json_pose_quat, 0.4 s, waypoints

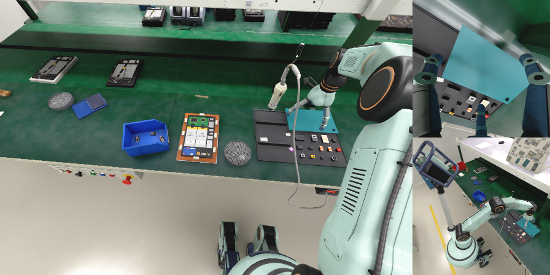R 571 -190 58, 1 -3 -100, 1 -100 3, 142, tips 0 -82 147, 71 41 146, -71 41 146. Base. Head 5 58. Camera 50 216 636, 53 5 -85, 9 -100 0
{"arm": {"position": [0.571, -0.190, 0.058], "rotation": [0.014, 1.000, 0.003, 0.004], "gripper": 0.142, "thumb": [0.000, -0.082, 0.147], "index": [0.071, 0.041, 0.146], "middle": [-0.071, 0.041, 0.146]}, "base": [0.000, 0.000, 0.000], "head": [0.086, 1.012]}

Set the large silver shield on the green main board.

{"arm": {"position": [0.436, -0.192, 0.136], "rotation": [-0.006, 0.984, 0.179, 0.023], "thumb": [0.000, -0.082, 0.146], "middle": [-0.072, 0.041, 0.146]}}
